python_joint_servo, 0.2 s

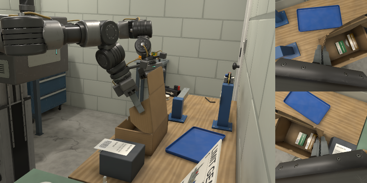R joints 97 28 -91 97 -70 -15 -57, 643 -143 179, 46 20 -87, 53 -84 9, 2. L joints 97 23 -91 95 -71 -17 -53, 641 101 179, 46 -20 -86, -53 -84 -9, 2. Torso joints 748. Base. Camera 922 -947 482, -33 90 -27, 94 35 4
right.servo_j([1.689, 0.496, -1.594, 1.691, -1.214, -0.262, -0.999])
right.gripper.move(0.002)
left.servo_j([1.686, 0.397, -1.588, 1.660, -1.233, -0.290, -0.930])
left.gripper.move(0.002)
torso.move(0.748)
base.move(0.000, 0.000, 0.000)

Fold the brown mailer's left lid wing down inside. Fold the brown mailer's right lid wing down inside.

right.servo_j([1.692, 0.467, -1.614, 1.758, -1.249, -0.372, -0.743])
right.gripper.move(0.000)
left.servo_j([1.710, 0.360, -1.639, 1.722, -1.254, -0.381, -0.663])
left.gripper.move(0.000)
